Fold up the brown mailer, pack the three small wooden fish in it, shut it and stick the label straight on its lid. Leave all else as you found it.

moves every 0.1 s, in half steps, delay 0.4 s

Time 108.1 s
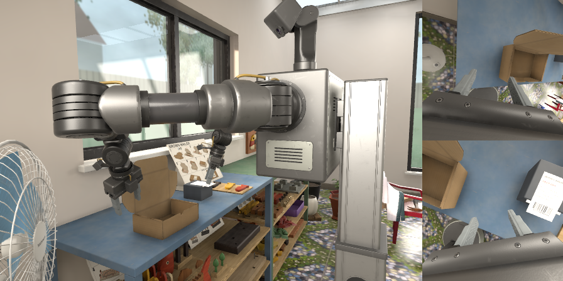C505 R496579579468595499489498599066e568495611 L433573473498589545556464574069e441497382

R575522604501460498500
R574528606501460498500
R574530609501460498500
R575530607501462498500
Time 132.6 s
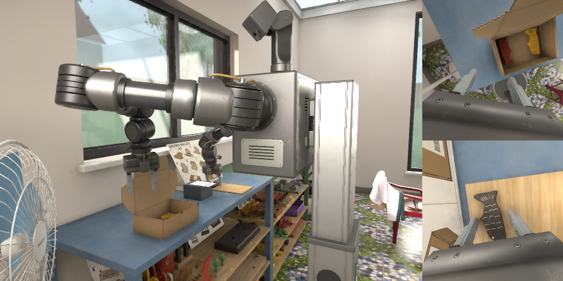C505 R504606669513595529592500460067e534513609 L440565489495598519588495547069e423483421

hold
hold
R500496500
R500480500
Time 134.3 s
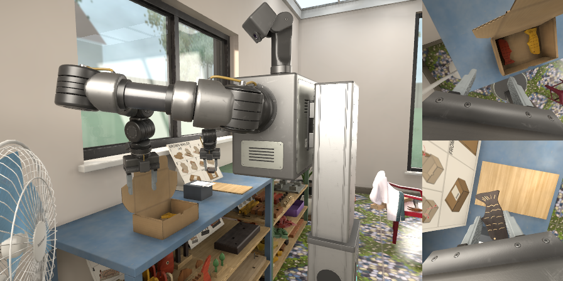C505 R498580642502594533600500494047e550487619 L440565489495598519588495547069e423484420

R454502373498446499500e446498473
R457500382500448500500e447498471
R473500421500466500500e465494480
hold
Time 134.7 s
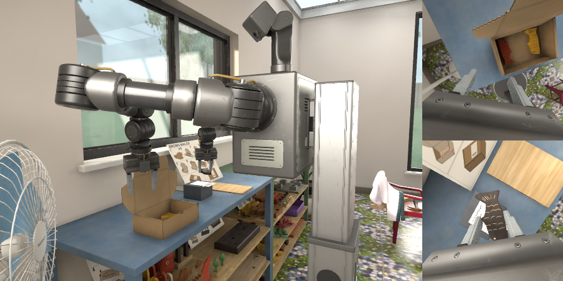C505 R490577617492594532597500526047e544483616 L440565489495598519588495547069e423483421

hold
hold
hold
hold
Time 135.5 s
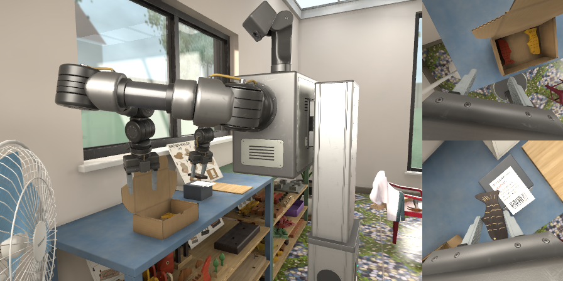C505 R482577595482595527583500556047e535482611 L440565489495598519588495547069e423483421

B459500500
B467500500
B482500500
hold
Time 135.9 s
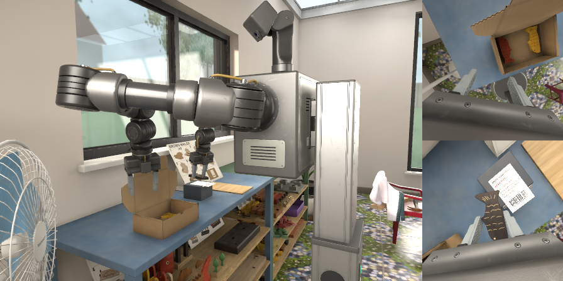C505 R484578593483595526583499556047e538482608 L443566487496598519588495547069e426483418

hold
hold
R505494496
hold
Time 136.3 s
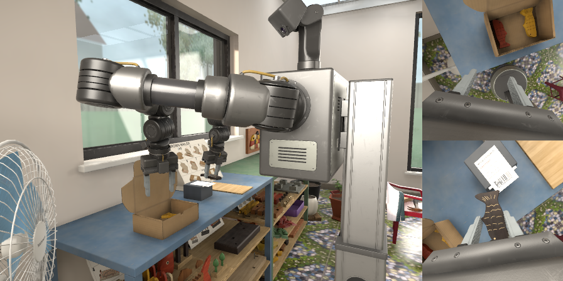C505 R499575585481594527583500556047e550482601 L457564478494598520588496547069e438483411

hold
hold
hold
hold
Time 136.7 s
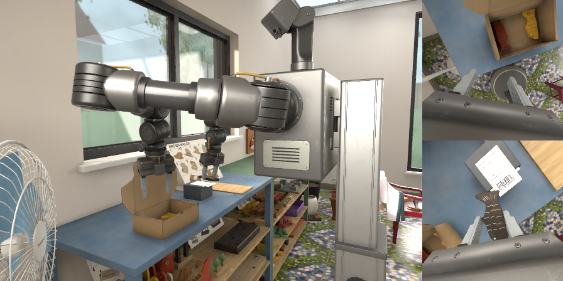C505 R496577586482595527583500556047e549482602 L455566480496598519588495547069e437483412

hold
R476502458500488500500
R446510421500476500500
R425516396500468500500
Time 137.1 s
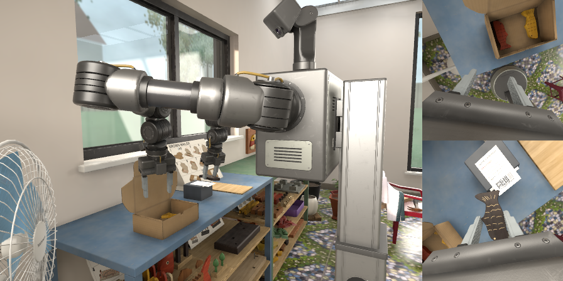C505 R496577586482595527583500556047e549482602 L455566480495598519588495547069e438483412

R423514395502468501500
R426514394500472503500e422512431
R429514396499478502500e424512425
R429514401500482500500e425514416
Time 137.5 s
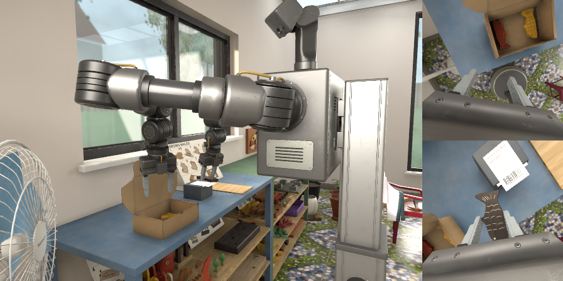C505 R493578579480595525578500562047e544483598 L456565480495598519588495547069e438483412

R425516399500484500500e429518411
R425518399500486500500
R424514397499486502500
R427516400499486502500
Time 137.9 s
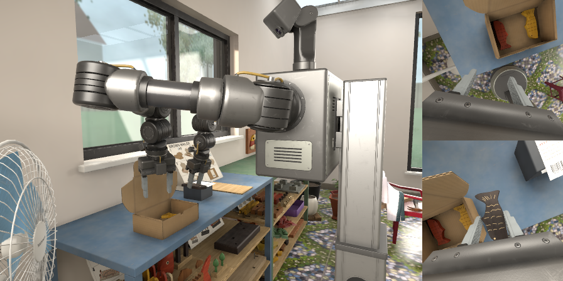C505 R479580560476594522566500575047e528486584 L455566479495598519588495547069e438483412

R431514405500486503500
R454510437
hold
R497500500
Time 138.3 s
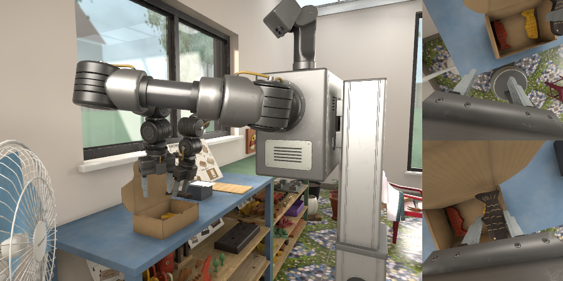C505 R463584538474595519557500582047e515490566 L455566479495598519588495547069e438483412

hold
hold
hold
R498536499
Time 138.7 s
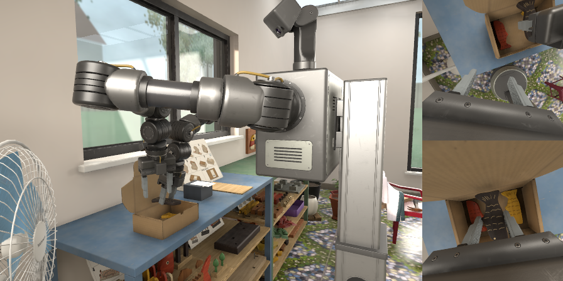C505 R454586524472594517552500585047e509493553 L455566479495598519588495547069e438483412

R498574499500500497500
R499600502
R495592504
R496570502
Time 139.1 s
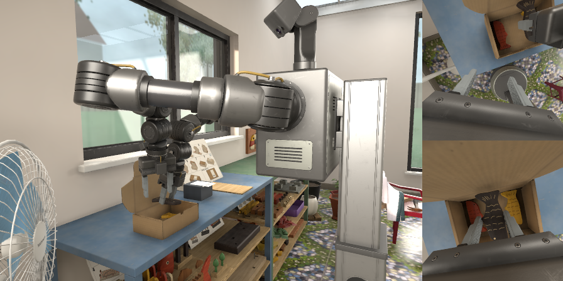C505 R454586525472594517552500585047e510493553 L455565480495598519588495547069e438483412

R499540502
R500516500
R500506500502500501510
R500502500500500500507
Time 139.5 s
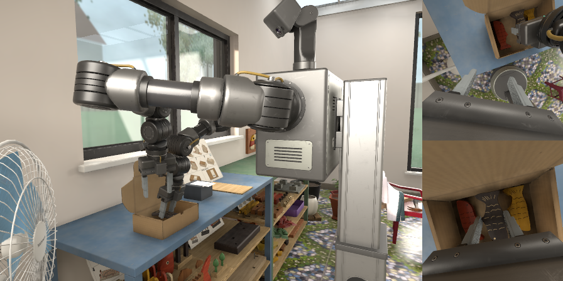C505 R453603525473595517552499585047e509505550 L455565480495598519588495547069e438483412

R502500501
hold
R500494500 L494500501502504501497
R503470500e498472506 L465502514505530506500
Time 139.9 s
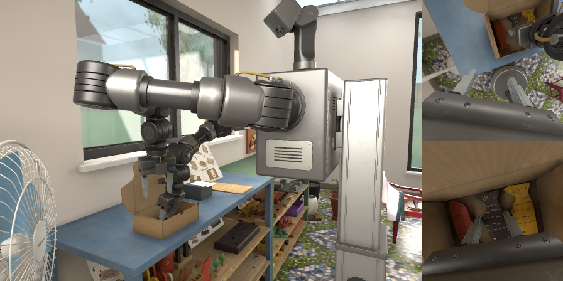C505 R453608525473595517552500585047e509510549 L455565479495598519588495547069e438483412

R506440495e499448514 L432506525509558511500
R514404491e500424520 L412502532512574514497
R524384488500496497506 L410492536512578514500
R528376496500480497500 L409468543506576509497
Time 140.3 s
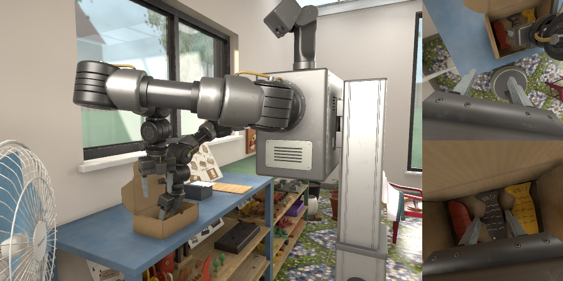C505 R453608525473595517552500585054e509509549 L455565479495598519588495547069e438483411

R530384510500458497500 L409452550495574504500
R530390527501438498500 L408460559490574500500
R530396537502424497500 L412486560488570499500e522466633
R528400540502416497500 L441502541493546500500e521478600
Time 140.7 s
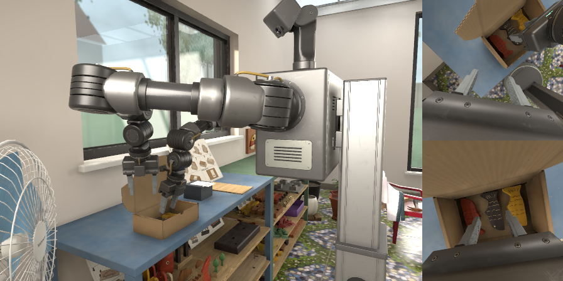C505 R455595524473595517552500586054e509496553 L442566484497596526599500510063e437485407

R526400536502414497500 L473500517
R522400534502414497500e567428561
R511400533502416497500e560430544 L502498494502500501500
R481404543501418496500e541440518
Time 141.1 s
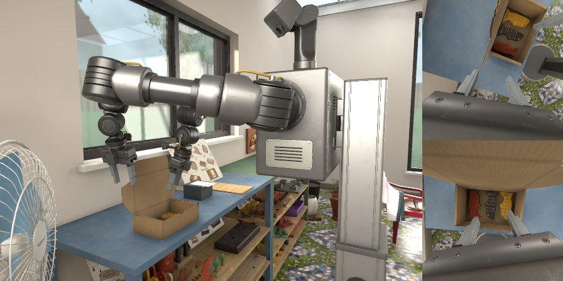C505 R461570527469595507517498599060e517479566 L422559495511597521590500456060e439479425

R448416554498422493500e511454485 L499502502
R421448561496422492500
R413480555496428495500
R438500534498452499500
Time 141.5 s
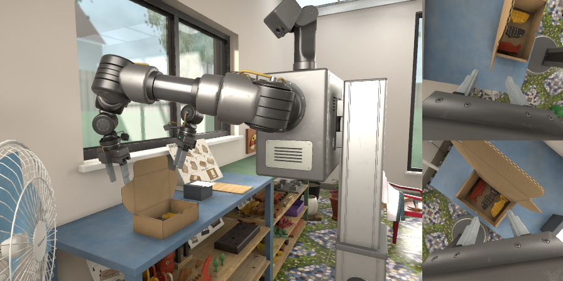C505 R465550534472596492460496592060e529464578 L419559497512597519586500448060e441477431

R473500513
R498500503502496501500
hold
hold
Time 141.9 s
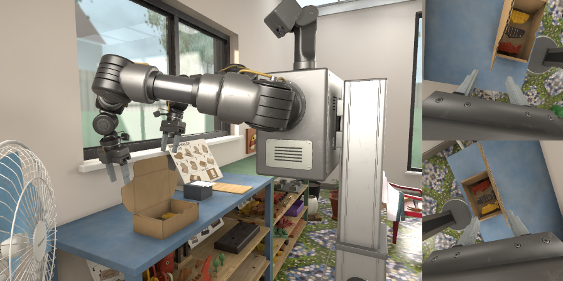C505 R452539546484596478420501559060e526460571 L419559497512597519586500448060e441477431

hold
hold
R498502496 L498502499
hold
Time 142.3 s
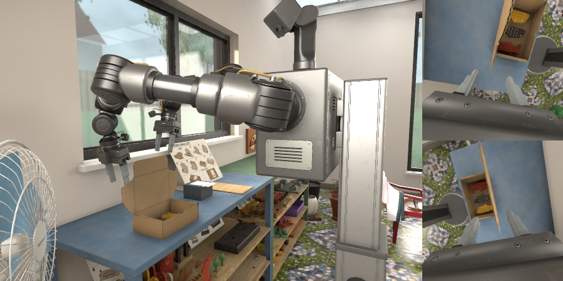C505 R449539547486596477414500552060e523461567 L419559497512597519586500448060e441477431

R500500500 L500500500
hold
hold
hold
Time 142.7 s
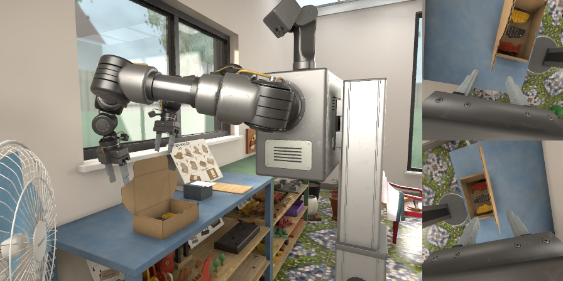C505 R449539547486596477415500552060e523461567 L418560497512597519586500448060e441477431

R499528494 L504522505
R498554489 L509546511
R497550490 L509562514
R495522496500500500460 L507558515500500500460
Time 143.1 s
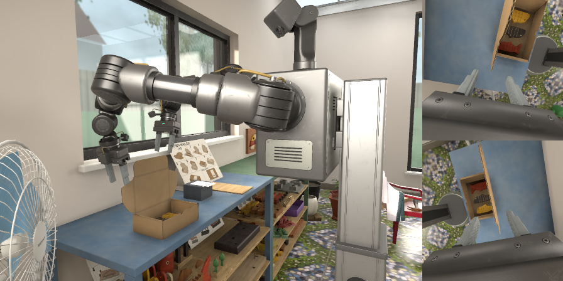C505 R448539547486596477415500552060e523461567 L418560497512597519586500448060e441477431

R498500499500500500460 L506538509500500500460
R504496498500500500460 L505514504500500500460
L503498500502500501460
R502498501500500500460 L501498498502500501460
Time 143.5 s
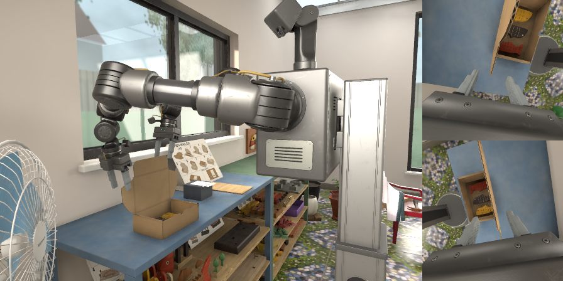C505 R448547546486596477415500552060e521465567 L419567499512597519586500448060e440482433

R499500502500500500470 L500500500500500500471
hold
hold
R503502500502500504500
